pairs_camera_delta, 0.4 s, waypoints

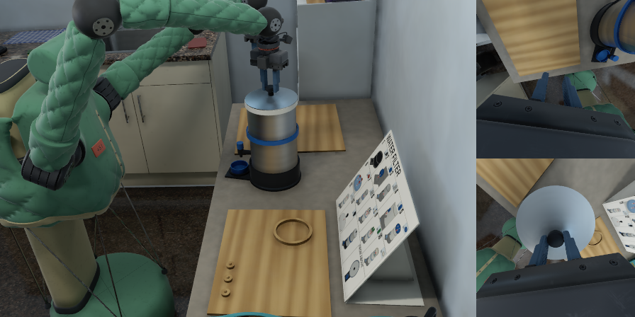R 103 -227 1546, 8 84 53, 83 24 -51, 30. L 75 -374 1786, 8 84 53, -49 50 -72, 28. Base. Camera 984, -8 -84 -53

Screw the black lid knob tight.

R: position x=+0 y=+1 z=+1 rotation rx=-0.2 ry=-4.7 rz=-3.2 grip=+15 | L: position x=+0 y=+0 z=+0 rotation rx=+0.1 ry=+0.0 rz=+0.0 | base forward=+0 left=+0 turn_left=+0.0
